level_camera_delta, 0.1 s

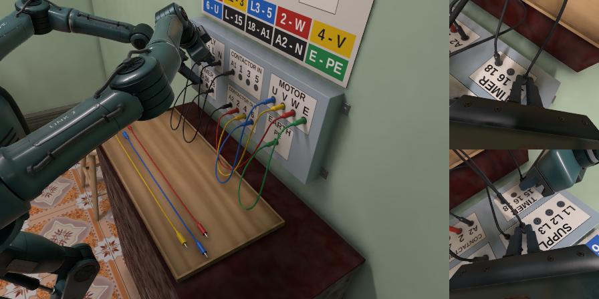R -32 363 899, 39 66 64, -49 -44 75, 11. L -73 470 968, 74 66 9, -49 45 75, 11. Base. Camera 1465, 3 62 79, 100 -5 0

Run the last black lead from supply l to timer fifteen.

R511499503501501499489 L498500499500500500489 B500500500
